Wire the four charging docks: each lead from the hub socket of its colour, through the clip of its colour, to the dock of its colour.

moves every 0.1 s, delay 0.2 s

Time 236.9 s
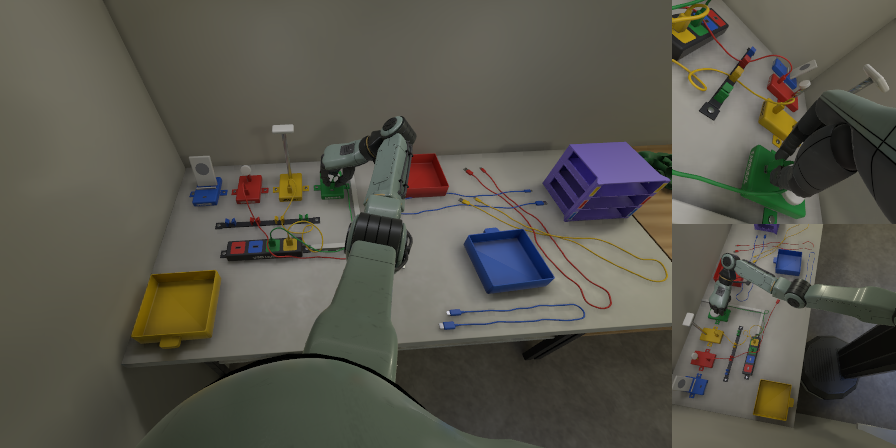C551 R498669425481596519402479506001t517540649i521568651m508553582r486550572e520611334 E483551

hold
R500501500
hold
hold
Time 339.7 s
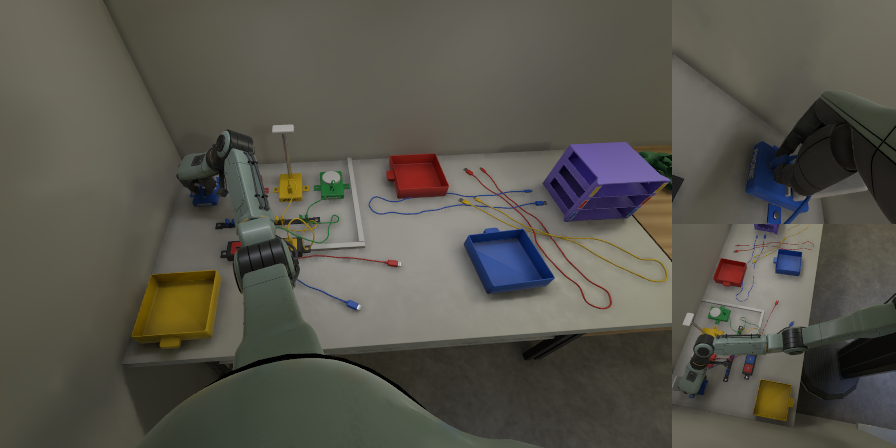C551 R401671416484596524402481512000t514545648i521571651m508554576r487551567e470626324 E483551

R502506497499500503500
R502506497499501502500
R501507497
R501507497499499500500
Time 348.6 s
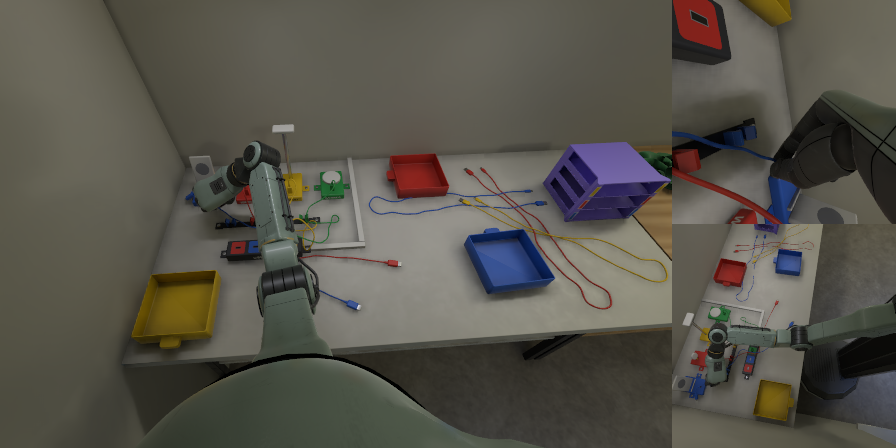C551 R413671403466581548416497445000t520548649i522564651m508552582r487549573e479638315 E483551

R493490476499507499500m500500497r500501497
R494495474499508499500m500501497
R494500473499508500500r500501498
R495504473500508500500m500502498r500502499
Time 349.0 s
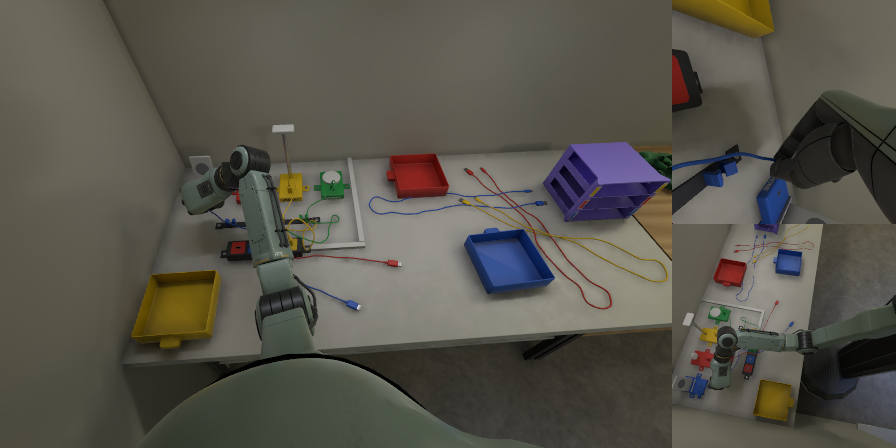C551 R411666393472582550411497455000t520548649i522564651m508552577r487550569e478646306 E483551

R496508475500507500500
R496511478500506501500r500501499
R496512479500506501500
R498513480500505500500
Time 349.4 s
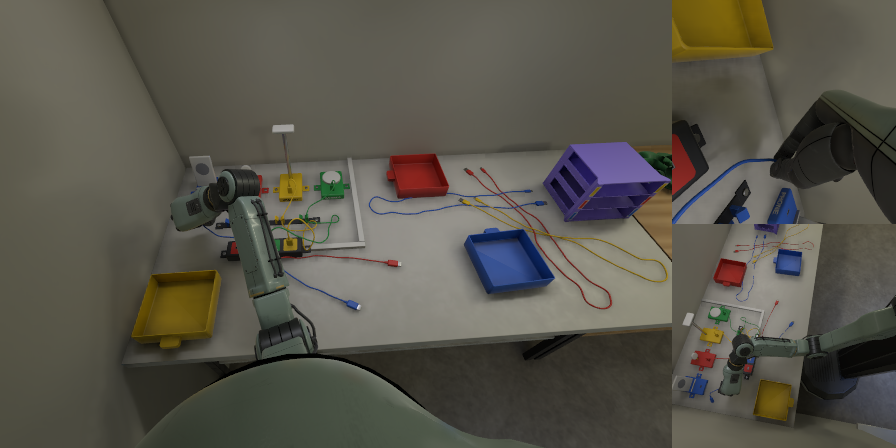C551 R409669382478582553406497465000t520548649i522564651m508554575r487552568e479655294 E483551

R498512481501504500500
R498511482501504500500
R499510484501504500500
R499507488
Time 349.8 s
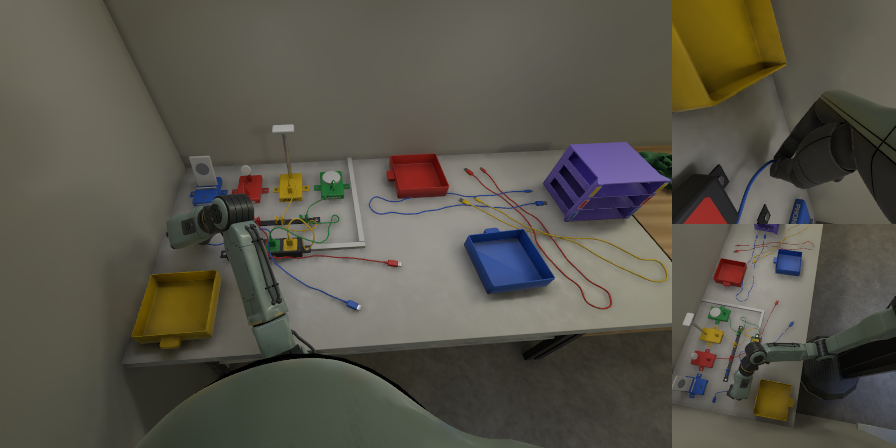C551 R409675374482581555404497473000t520548649i522564651m508554575r487552567e481660283 E483551

R500505492500501500500
R500502497500501500500
hold
hold
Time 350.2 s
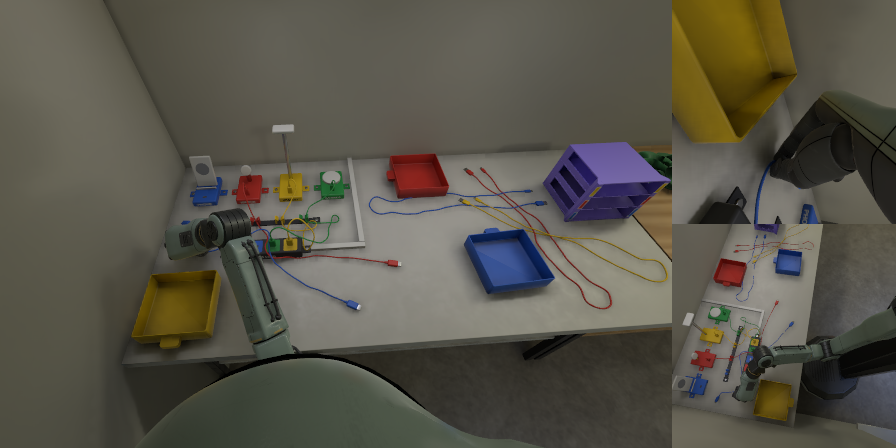C551 R409677370483581556403497475000t520548649i522564651m508554575r487552567e482662278 E483551

R505499503499496500500
R510498506499492500500
R515497510498488499500
R519497512497485499500
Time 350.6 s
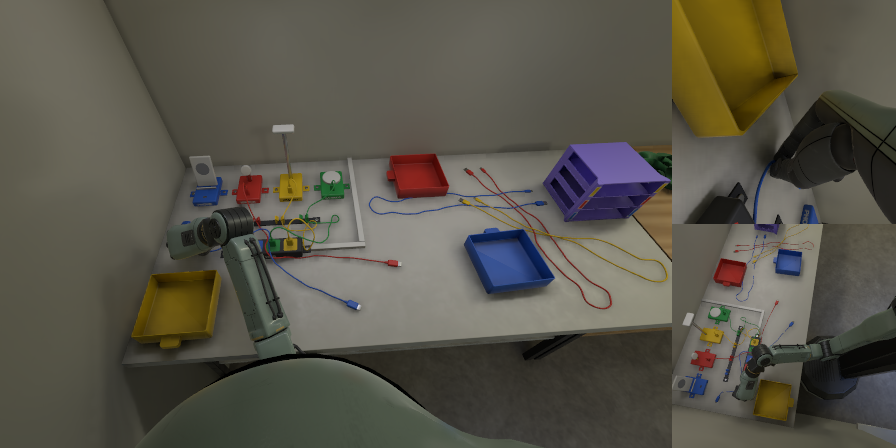C551 R411677371480581555405497470000t520548649i522564651m508554575r487552567e483661281 E483551

R521496513497483499500
R520496512497483498500
R519497511497484498500
R519499510497484497500
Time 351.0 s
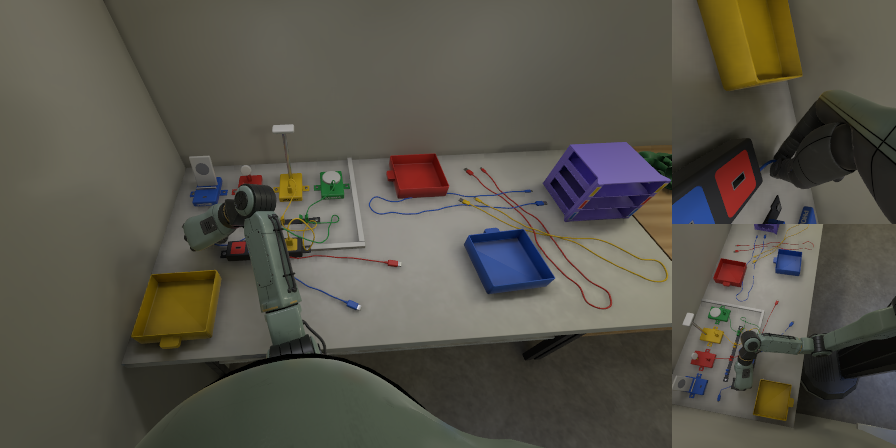C551 R419675376469584545415497447000t520548649i522564651m508554575r487552567e484656293 E483551

R519500510496483497500
R517500510496484497500
R514500508497488497500
R510499505498491497500
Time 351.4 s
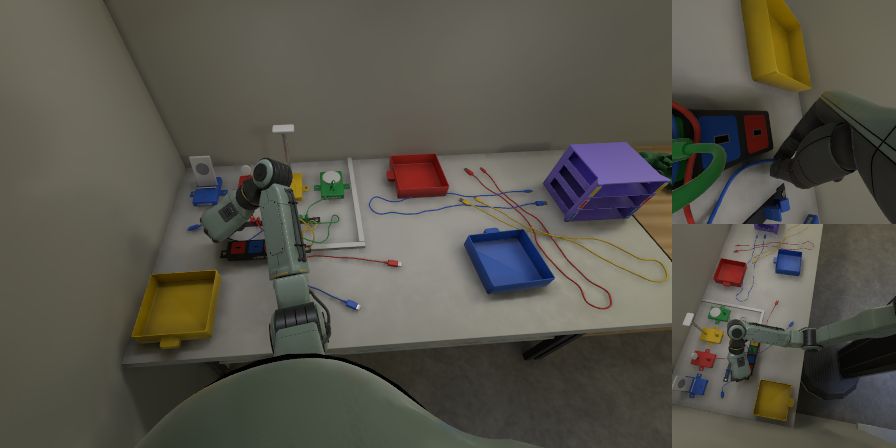C551 R427675380462587532431497427000t520548649i522564651m508554575r487552567e485647307 E483551

R505499502
hold
R500500500500500500500
R500500500
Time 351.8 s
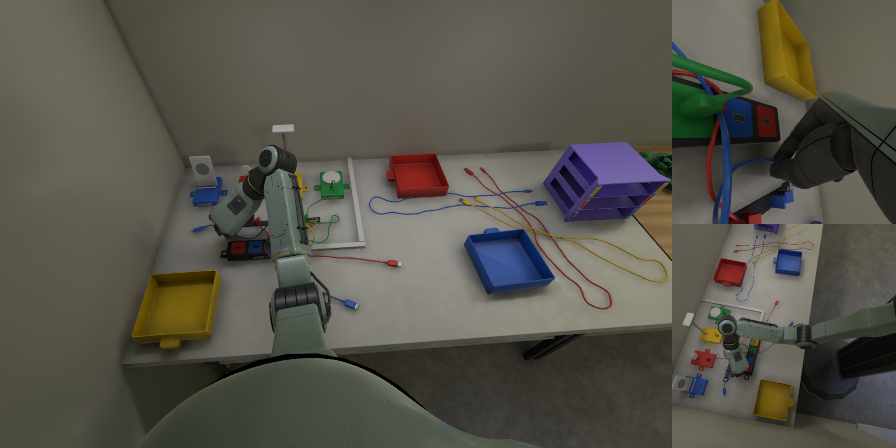C551 R429675381462588527437497422000t520548649i522564651m508554575r487552567e485644311 E483551

hold
hold
hold
hold
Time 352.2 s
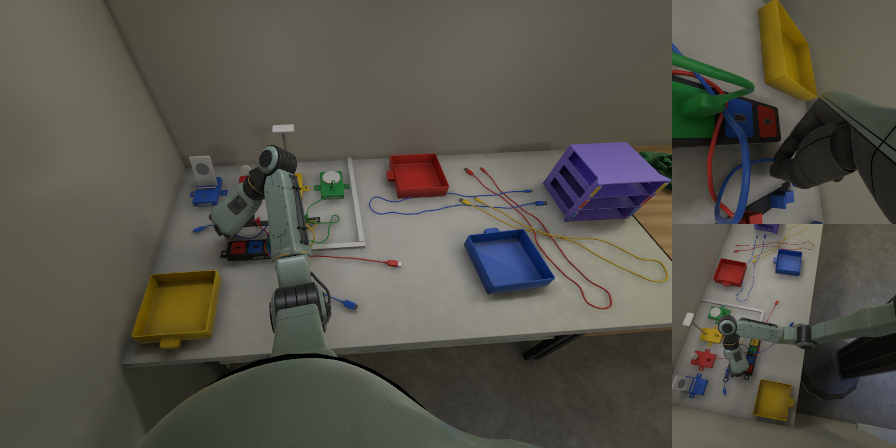C551 R429675381461588527437497422000t520548649i522564651m508554575r487552567e485644311 E483551

hold
hold
Rt500510496i502490497m500499502r500499502
Rt500499498i500501499m500498508r500498506
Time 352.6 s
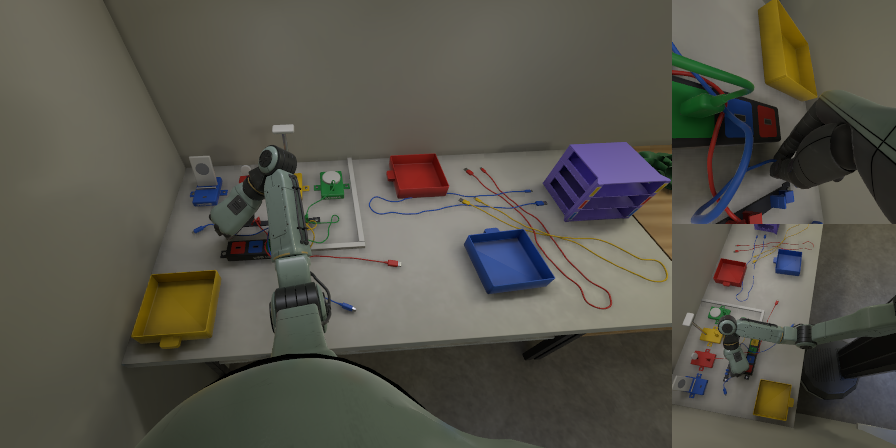C551 R429675381462588527437497422000t520548649i522564651m508554575r487552567e485644311 E483551

Rt499489499i498514500m500500509r500496509
Rt499488499i498516499m500499511r500499507
Rt500489500i498516498m500500507r500499507
Rt500495500i499506499m500500503
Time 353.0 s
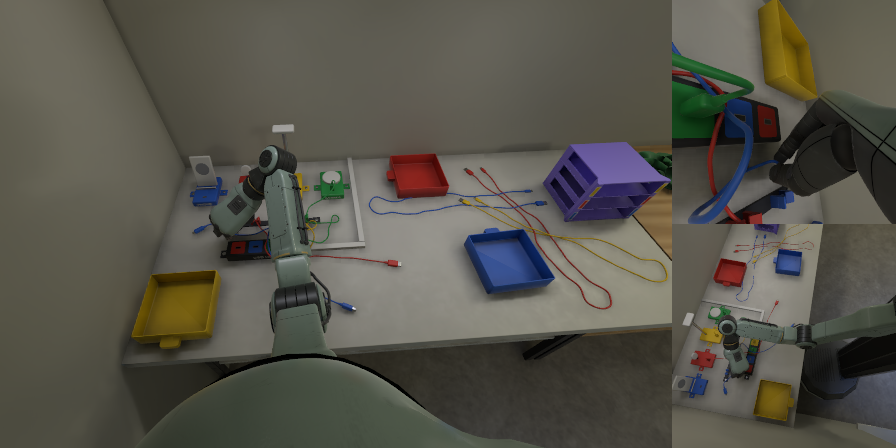C551 R429675381462588527437497422004t519539648i521572651m508553585r487548575e485644311 E483551

Rm500500502
Ri500499501
hold
Ri500499500
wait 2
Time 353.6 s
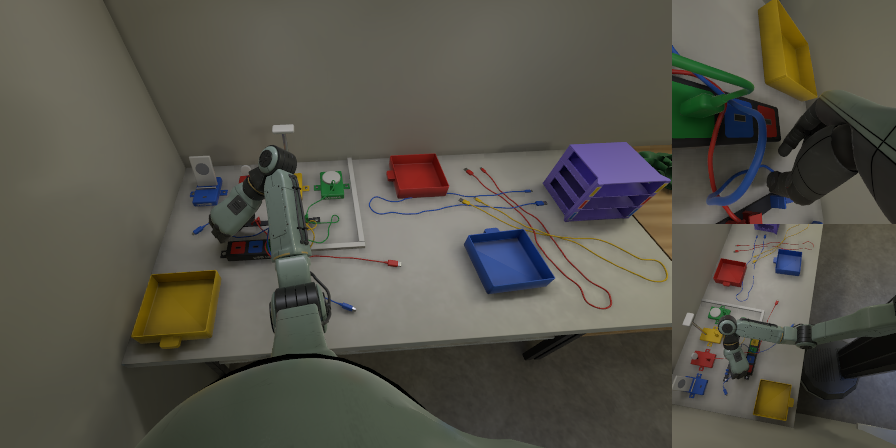C551 R429675381462588527437497422012t519534648i521578650m508552590r487548580e485644311 E483551

R500498500
R499494499500501500500
R498490499500503500500
R496488499500505500500
R492487499500509500500
R487488500500515500500
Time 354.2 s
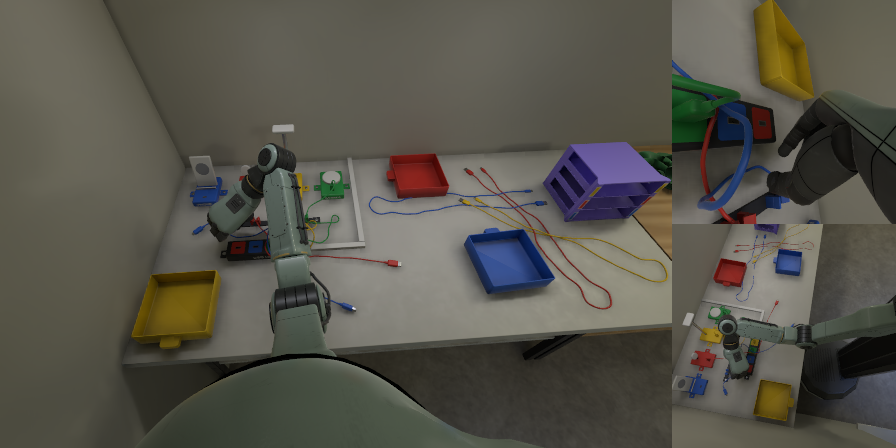C551 R429672381462588529435497424012t519534648i521578650m508552590r487548580e484644310 E483551

R484489500500520500500
R482490500500522500500
R481492501500523501500
R482496502501523501500
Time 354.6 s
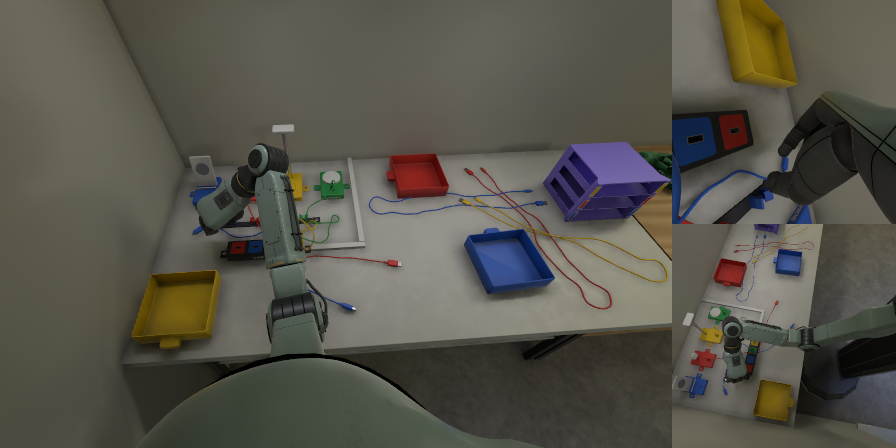C551 R423667381471589537418497443012t519534648i521578650m508552590r487548580e482648304 E483551

R483499503501523500500
R482501503501522500500
R482502504502522500500
R482502504502523500500
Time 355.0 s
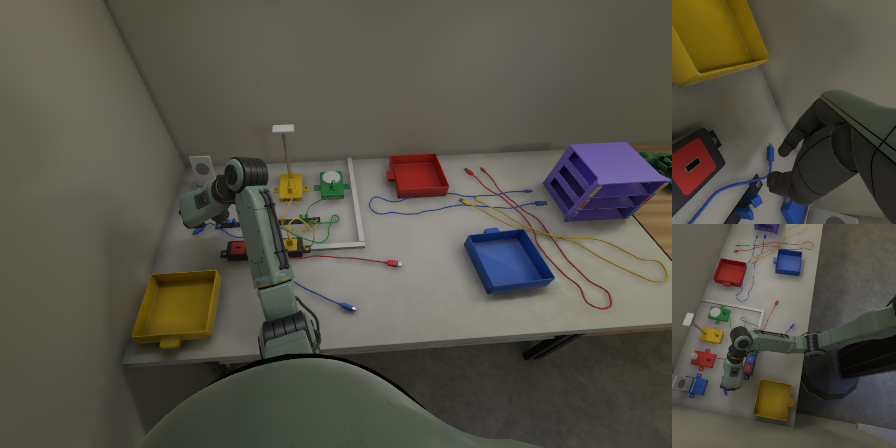C551 R416665383486588545403497475012t519534648i521578650m508552590r487548580e478653297 E483551

R482503504502523500500
R482503504502522500500
R482503504502522500500
R482503505502522500500
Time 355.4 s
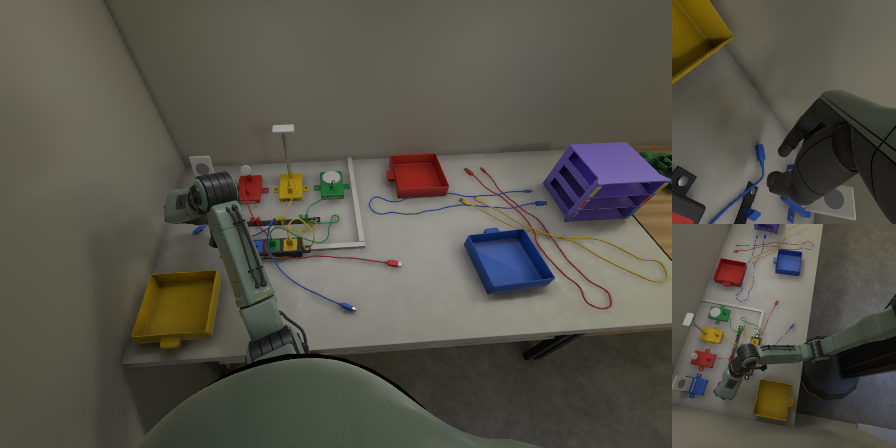C551 R408666385503588548401497510012t519534648i521578650m508552590r487548580e473654291 E483551

R485502504501519500500
R489501503501515500500
R494501502501509499500
R498501501
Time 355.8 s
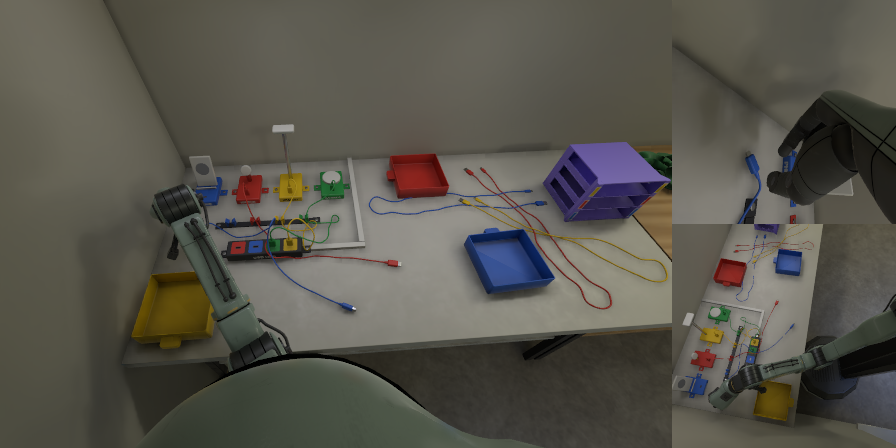C551 R402667386517587546409497540012t519534648i520578650m508552590r487548580e466653289 E483551

hold
hold
hold
hold
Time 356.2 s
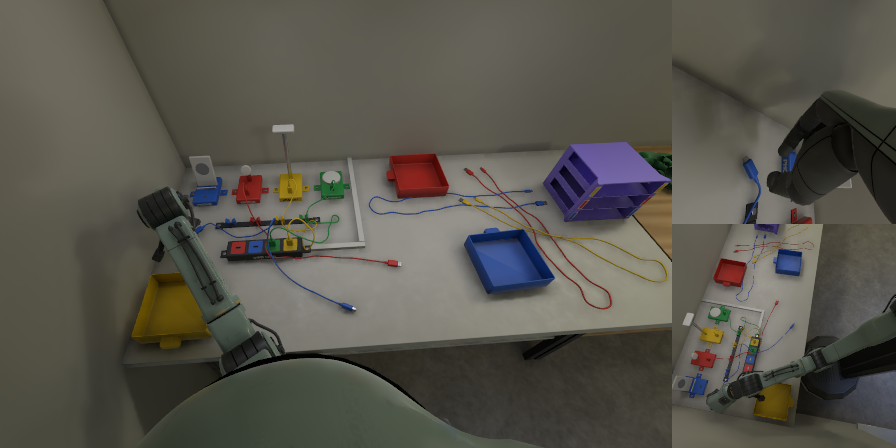C551 R401667387520587546411497545012t519534648i521578650m508552590r487548580e465653289 E483551

hold
R500500499
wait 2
R501502500503503499500
R501504499506506497500
R501507498510510495500
